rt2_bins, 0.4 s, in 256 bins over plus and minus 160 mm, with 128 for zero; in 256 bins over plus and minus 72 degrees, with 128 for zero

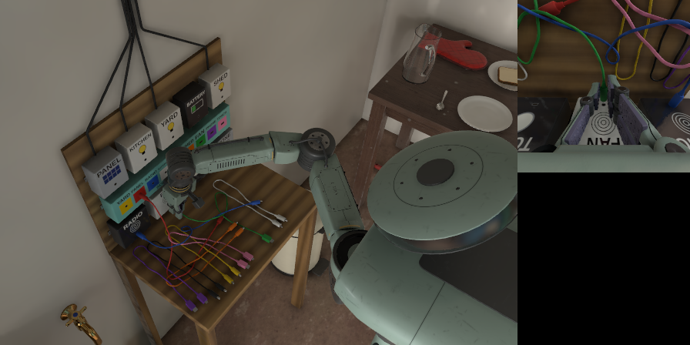R 789 31 64, 20 0 -98, 1 100 0, 11. Base. Camera 81 568 1250, 39 -51 -77, -80 -60 0

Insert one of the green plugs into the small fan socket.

0 135 128 128 128 128 128 255 128 128 128
